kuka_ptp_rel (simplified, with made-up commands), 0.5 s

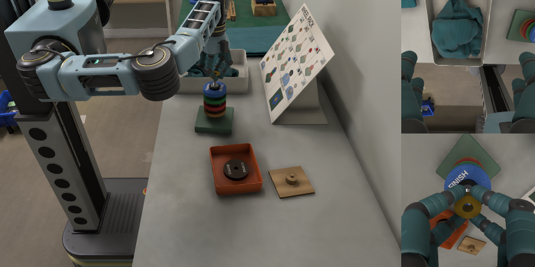R joints 95 16 -81 85 -87 100 -146, 473 -15 199, 0 0 -100, 81 59 0, 4, tips 19 -10 130, 19 10 130, -19 9 130, -19 -10 130. L joints 147 33 -127 75 -47 103 -58, 479 233 397, 0 0 -100, 0 -100 0, 112, tips 19 66 131, 19 -66 131, -19 -66 131, -19 66 131. Torso joints 651. Base. Camera 456 -877 716, -3 75 -66, 100 1 -3

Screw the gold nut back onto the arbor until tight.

R: PTP_REL {A1 -0.29, A2 0.15, A3 -0.18, A4 0.29, A5 -0.25, A6 -0.37, A7 -0.10}
R: GRIP(0.0)
